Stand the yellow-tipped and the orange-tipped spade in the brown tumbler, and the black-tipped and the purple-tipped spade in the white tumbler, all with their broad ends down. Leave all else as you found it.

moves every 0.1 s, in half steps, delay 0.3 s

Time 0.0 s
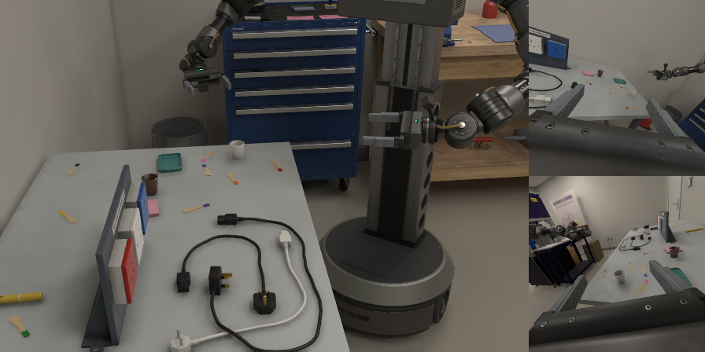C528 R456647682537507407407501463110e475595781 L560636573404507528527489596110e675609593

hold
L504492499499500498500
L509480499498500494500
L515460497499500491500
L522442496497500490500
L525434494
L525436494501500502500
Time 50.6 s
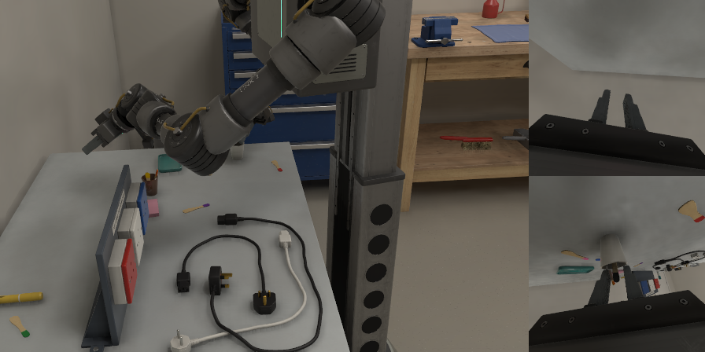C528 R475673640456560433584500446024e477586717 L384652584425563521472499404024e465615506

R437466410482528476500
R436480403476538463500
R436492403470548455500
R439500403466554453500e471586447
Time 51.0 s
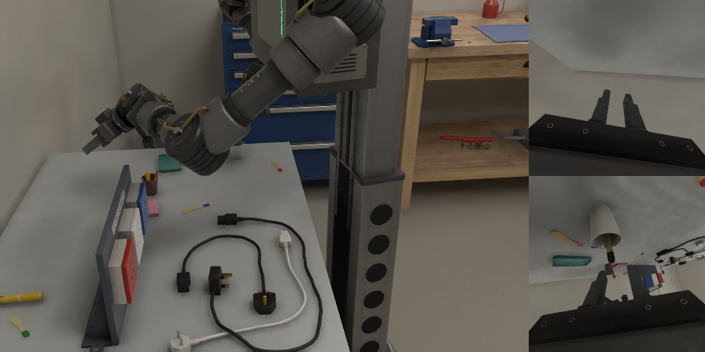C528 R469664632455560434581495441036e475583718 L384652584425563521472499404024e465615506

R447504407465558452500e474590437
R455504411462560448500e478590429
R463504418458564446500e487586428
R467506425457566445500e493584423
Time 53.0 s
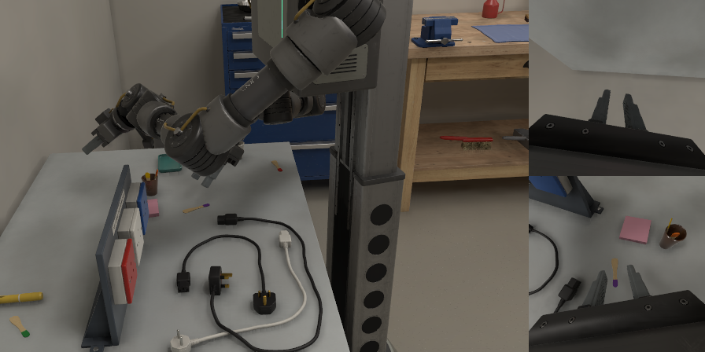C528 R456672571443576467443493582036e528642642 L384651584425563521472499404024e465615506

hold
hold
hold
hold
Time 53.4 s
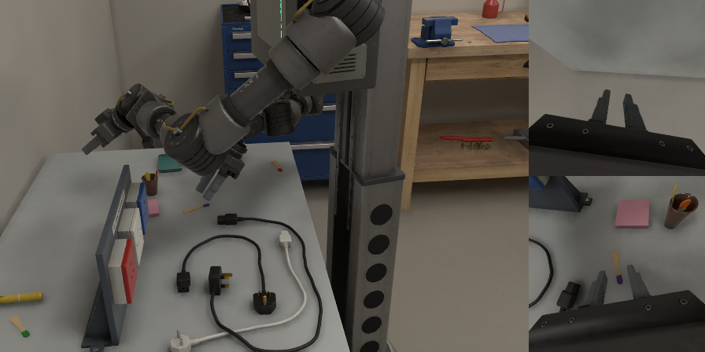C528 R457680570444577469451500587036e526642645 L384652584425563521472499404024e465615506

R502514499500500500496
R503526500
R503528500
R501522502
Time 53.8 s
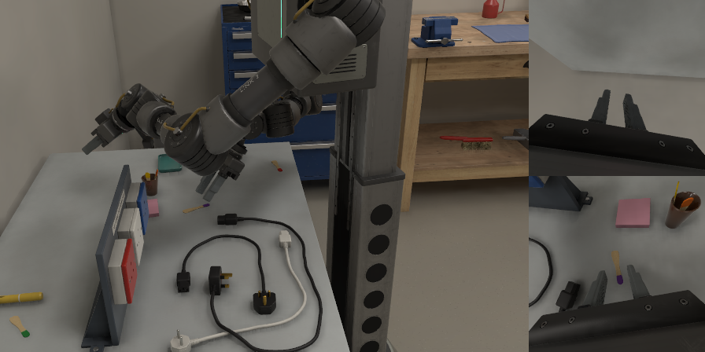C528 R457681570444577468451500587036e526642645 L384652584425563521472499404024e465615506

R500518500500500500496e485502511
R502512499
R500506500500500500496
hold
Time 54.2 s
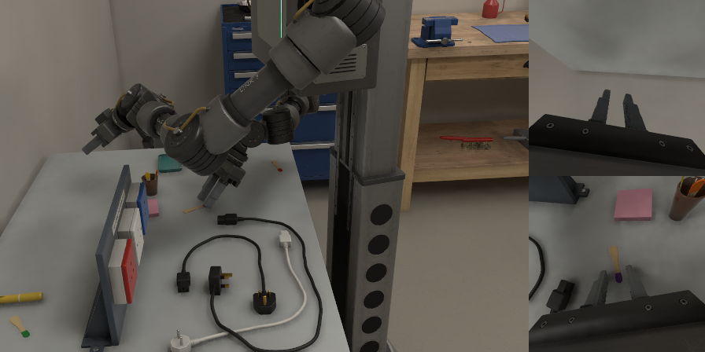C528 R457686570444577469451500587028e524642648 L384652584425563521472499404024e465615506

R500506500502498499496
hold
R500506500502500499496
hold
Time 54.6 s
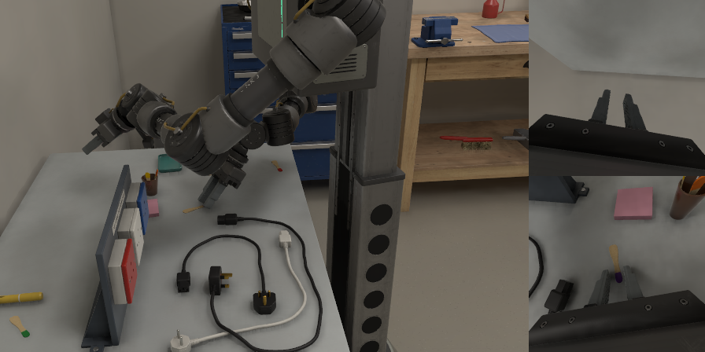C528 R457687570443576469451500587021e523643649 L384652584425563521472499404024e465615506

R500506503500500500496
hold
R498506504502500499497
R500506503502500499497
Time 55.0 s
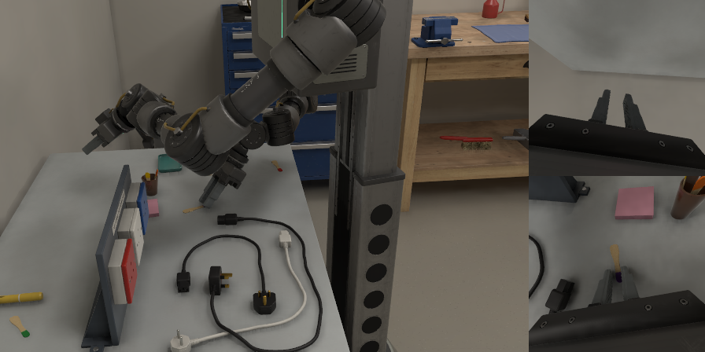C528 R457687570444576468451500587013e523643648 L384652584425563521472499404024e465615506

R500506503502502499497
hold
hold
hold
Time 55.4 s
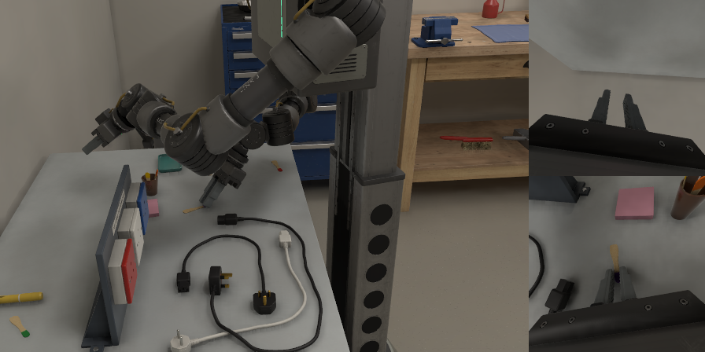C528 R457687570444576468451500587012e523643649 L384652584425563521472499404024e465615506

R503486508
R509466516503496500500
R521450529513478511500
R536448546524456522500
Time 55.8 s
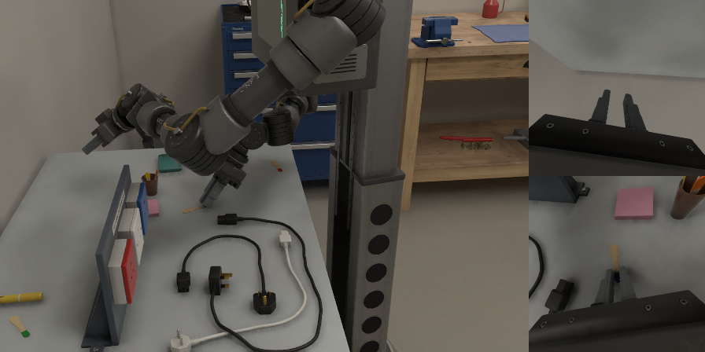C528 R457687570444576469451500587011e523643649 L384652584425563521472499404024e465615506

R544456557534440532500
R546464563538432539500e504458611
R544472564542428544500e493452619
R543478563543428545500
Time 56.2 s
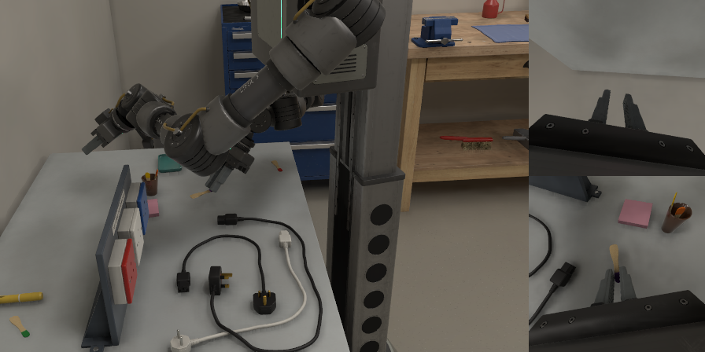C528 R463677577443575465435485575011e528640654 L384652584425563521472499404024e465615506

R544482560543428545500
R545482559544428547500
R544484560543428548500
R541486559544428550500
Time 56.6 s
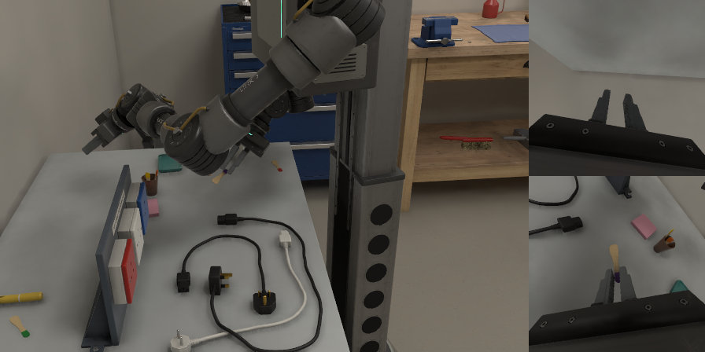C528 R472671590441569458419447526011e529631676 L384652584425563521472499404024e465615506

R540486558545430551500
R539486556545432551500
R537486554545432554500
R535486554543432555500e456438555
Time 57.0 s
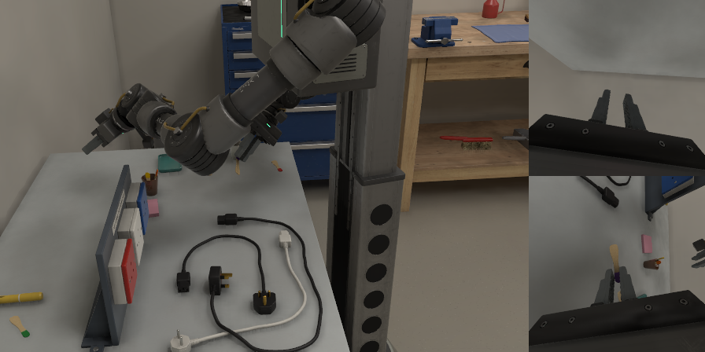C528 R481668602442564449444424467011e525617696 L384652584425563521472499404024e465615506

R533488555543432555500
R530488555544432557500
R530486555544432557500
R529482556542434558500
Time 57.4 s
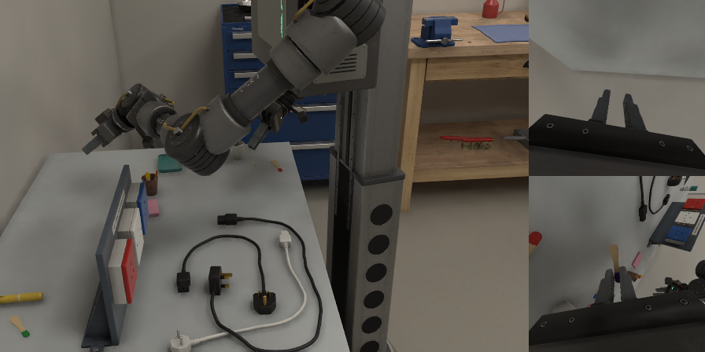C528 R489665613446560441500430428011e518603709 L384652584425563521472499404024e465615506

R528480562541434559500
R524478567539438556500
R511468579529452543500
R494460586518468529500
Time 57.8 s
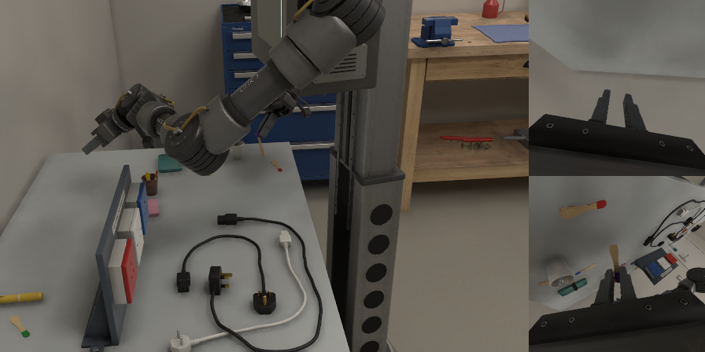C528 R495662625451559435559467426011e510590718 L384652584425563521472499404024e465615506

R460464571509484516500e415436513
R432478542
R429500518
R446518505
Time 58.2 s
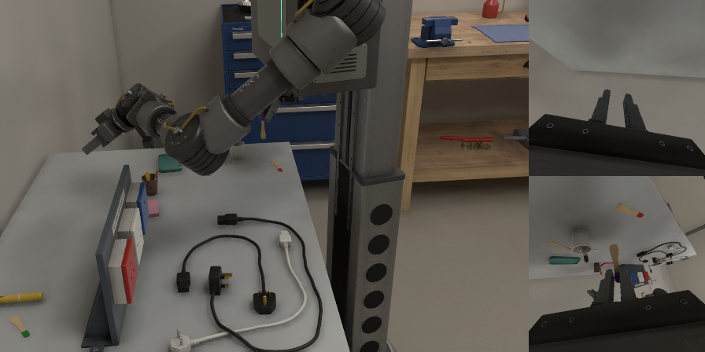C528 R496655641457559432584499446011e498575724 L384652584425563521472499404024e465615506

R470522500
R487514499
R496506501
hold
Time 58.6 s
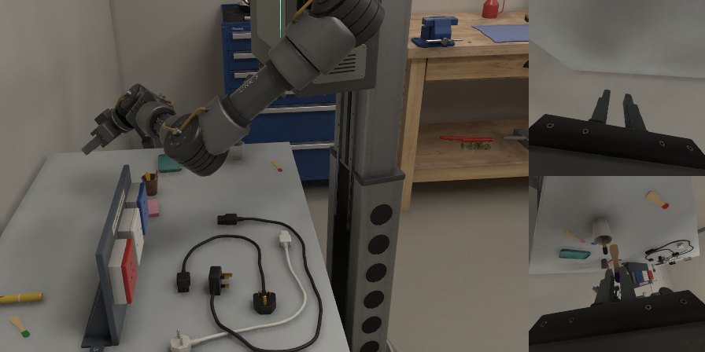C528 R484656645456558432584500446011e486569724 L384652584425563521472499404024e465615506

R499500498
hold
hold
R488500497
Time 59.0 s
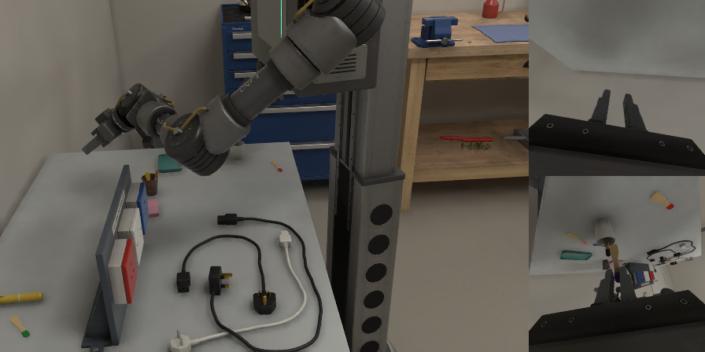C528 R483657645456558432584500446011e486570724 L384652584425563521472499404024e465615506

R474504494502500499500
R474526494
R483546497502498499500
R496558501
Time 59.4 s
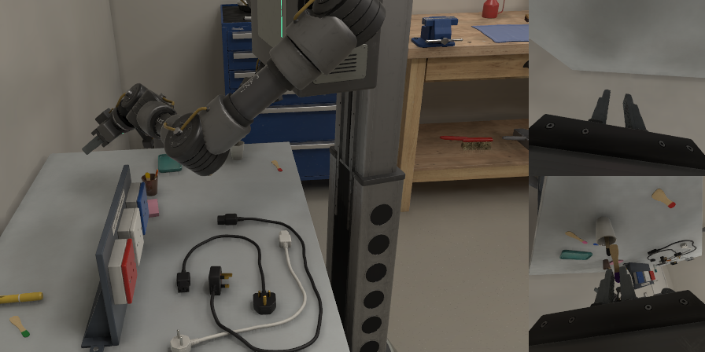C528 R481657645456558432584500446011e486570724 L384652584425563521472499404024e465615506

R501556502
R503546500
R503534500
R501518502
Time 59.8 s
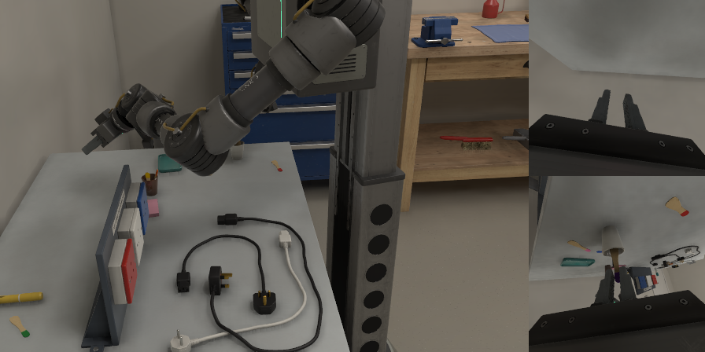C528 R478666645457559432584500446011e487574723 L384652584425563521472499404024e465615506

R500508500
hold
hold
hold
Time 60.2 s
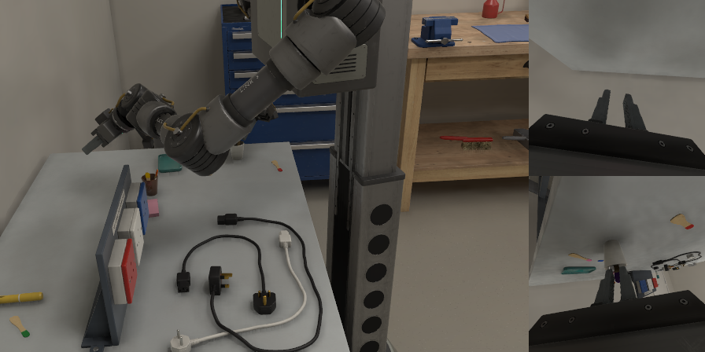C528 R478672645457559432584500447011e490579722 L384652584425563521472499404024e465615506

R500498500500500500513
hold
hold
hold
R503488500
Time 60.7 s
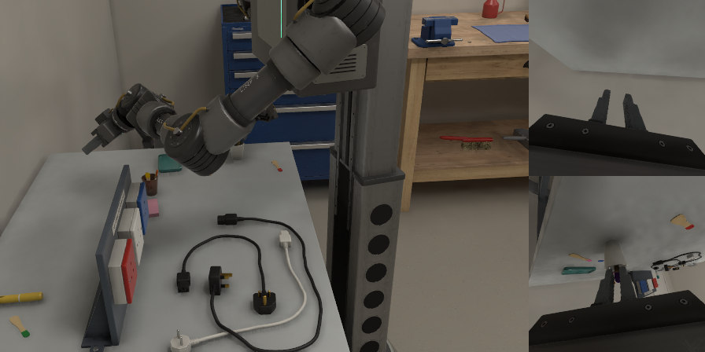C528 R478673645457559432584500447014e490579722 L384652584425563521472499404024e465615506

R501468502
R508446511
R520426530
R530422548
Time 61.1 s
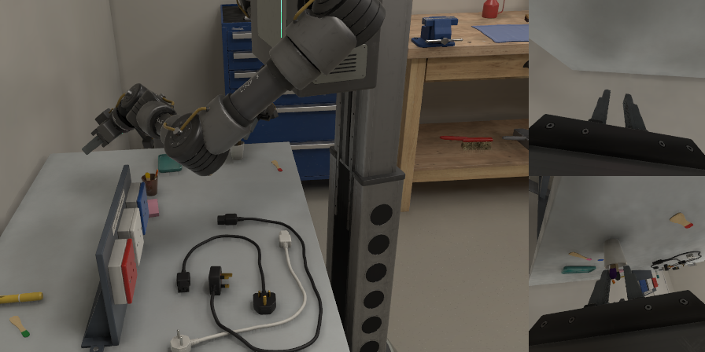C528 R479671645457559432584500446024e490579722 L384652584425563521472499404024e465615506

R534434557
R533450552
R528464542
R517478527
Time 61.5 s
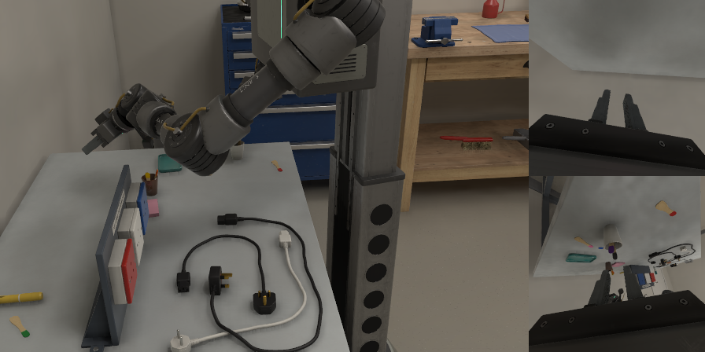C528 R483657652457560432585500447024e484568724 L384652584425563521472499404024e465615506

R508490511
hold
hold
hold
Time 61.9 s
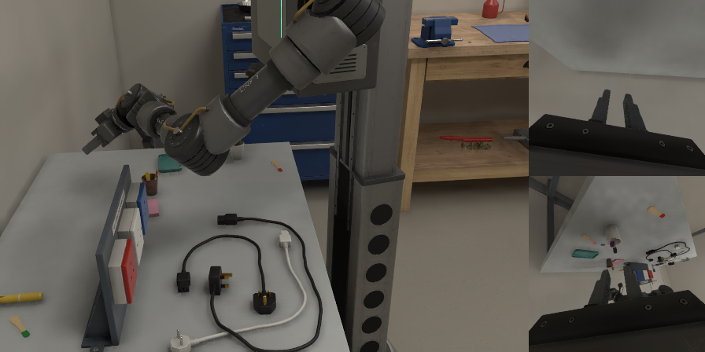C528 R488650660457560432585500447024e481562724 L384652584425563521472499404024e465615506

hold
hold
hold
hold
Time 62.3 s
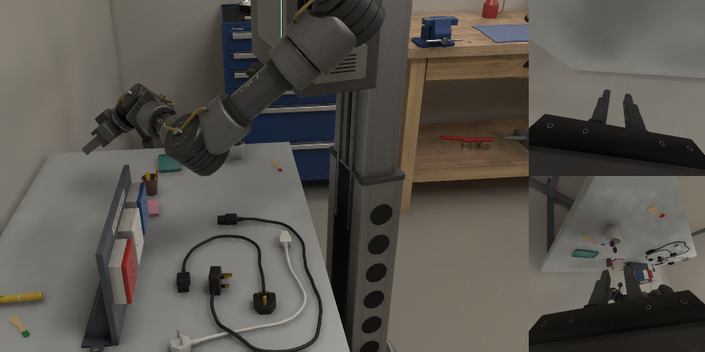C528 R488650660457559432584500447024e481562724 L384652584425563521472499404024e465615506

hold
hold
hold
hold
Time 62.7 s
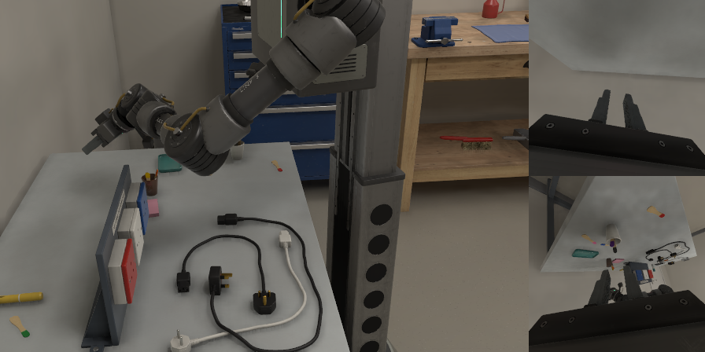C528 R488650660457559432584500446024e481562724 L384652584425563521472499404024e465615506

done
